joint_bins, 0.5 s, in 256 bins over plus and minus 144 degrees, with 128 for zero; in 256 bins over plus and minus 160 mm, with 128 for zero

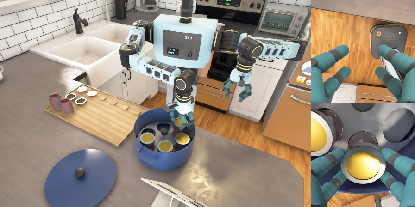R joints 87 -4 -89 68 -92 89 24, 466 93 121, -1 0 -100, -68 -74 0, 47, tips 19 -31 130, 19 32 131, -19 32 131, -19 -32 131. L joints 120 86 -102 135 -76 101 -43, 330 300 219, 0 0 -100, -5 -100 0, 38, tips 18 27 131, 19 -27 131, -19 -27 131, -19 27 131. Torso joints 783. Base. Camera 1111 176 754, -74 -23 -64, -30 95 1

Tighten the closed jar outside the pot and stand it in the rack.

127 128 127 128 127 127 128 73 129 117 133 128 144 138 128 144 138 128 113 137 128 128 128 128 128 128 128 86 128 128 128 128 128 128 128 128 128 128 128 128 128 128 128 128
